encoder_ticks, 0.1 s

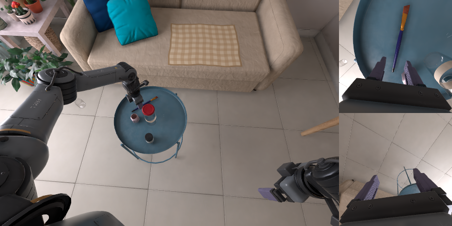R joints 113 48 -113 124 -77 9 95, 399 -230 885, 0 0 -100, -93 36 0, 94. L joints 54 48 -88 58 -57 -7 -103, 476 450 556, -1 0 -100, -36 -93 0, 51. Torso joints 301. Base. Head 34 65. Camera 210 34 1412, 34 24 -91, 57 -82 0
3334,2597,761,3462,1171,2155,3132,94,2668,2597,1049,2712,1398,1971,872,51,301,0,0,2048,2440,2792

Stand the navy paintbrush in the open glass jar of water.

3333,2597,761,3462,1172,2155,3132,94,2643,2551,1037,2630,1440,1993,843,34,301,0,0,2048,2440,2792
